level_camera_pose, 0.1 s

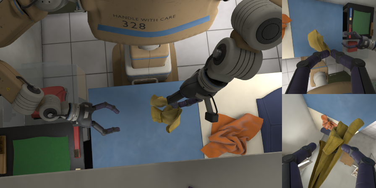R -92 866 11, 85 51 -16, -8 43 90, 55, tips 0 -36 146, 0 35 146. L 104 627 50, -29 91 -28, -94 -33 -10, 0, tips 0 10 145, 0 -5 144. Base. Camera 1972, 0 99 12, 100 0 0
R477716253585551484492543590055t500500500i500500500 L526657262471591472406467490000t500500500i500500500 B500500500

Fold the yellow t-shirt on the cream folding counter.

R477716254585550483497536593055 L526657262471592472405470502000t500488494i500516492
